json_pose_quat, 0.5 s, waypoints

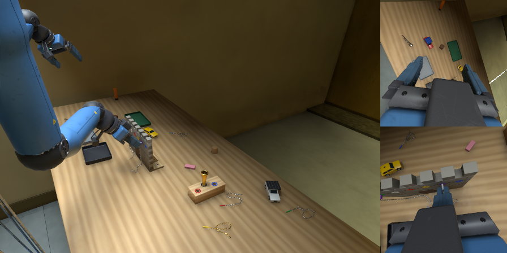R 525 -162 913, 51 -38 -78, -59 -80 0, 3. L 631 217 1180, 64 0 -77, 36 -88 30, 94. Base. Camera -188 -654 1455, 82 30 -48, 36 -93 2
{"right": {"position": [0.525, -0.162, 0.913], "rotation": [0.105, 0.895, -0.295, 0.318], "gripper": 0.003}, "left": {"position": [0.631, 0.217, 1.180], "rotation": [0.080, 0.913, 0.226, 0.331], "gripper": 0.094}, "base": [0.000, 0.000, 0.000]}

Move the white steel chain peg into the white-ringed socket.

{"right": {"position": [0.513, -0.115, 0.913], "rotation": [0.104, 0.895, -0.294, 0.317], "gripper": 0.000}}
